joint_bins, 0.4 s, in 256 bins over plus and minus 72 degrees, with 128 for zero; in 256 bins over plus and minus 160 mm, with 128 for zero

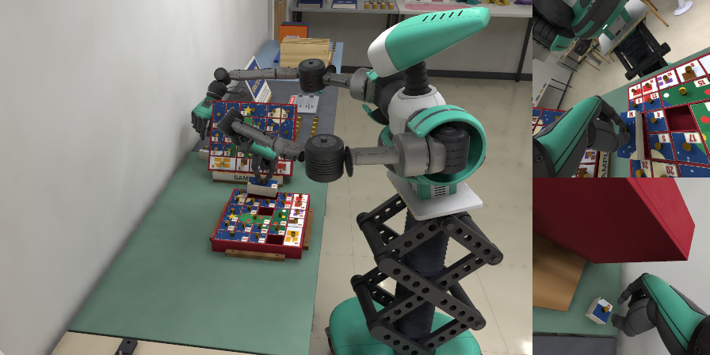R joints 102 49 -104 35 136 -67 -83, 655 -458 90, 13 -9 -99, 56 83 0, 10, tips 15 29 124, 15 64 126, 6 44 74, -9 41 66, -21 39 59. L joints 96 1 -85 55 119 -99 -114, 477 -84 99, 6 -13 -99, 98 20 3, 0, tips 16 -36 125, 16 -59 126, 7 -44 68, -10 -41 60, -22 -41 54. Torso joints 200. Base. Camera 600 1300 826, -8 -88 -46, -100 10 0

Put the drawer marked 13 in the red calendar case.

127 128 128 128 128 128 128 26 128 128 128 128 128 128 128 128 128 128 128 128 128 128 128 127 128 128 128 128 128 127 0 127 129 128 128 128 128 128 128 128 128 128 128 128 128 128 128 128 128 128
